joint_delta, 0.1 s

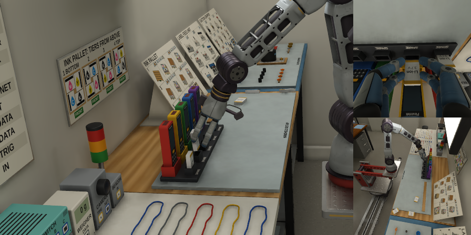R joints -20 2 127 -20 27 -54, 783 127 902, 45 0 -89, 0 100 0, 28, tips 18 -22 147, 18 22 147, -18 24 147, -18 -24 147. Torso joints 229. Base. Camera 406 1586 1506, 28 -90 -33, -96 -26 -11

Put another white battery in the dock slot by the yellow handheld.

R501503502500494502500t500500500i500500500m500482494r500518494 B500500500
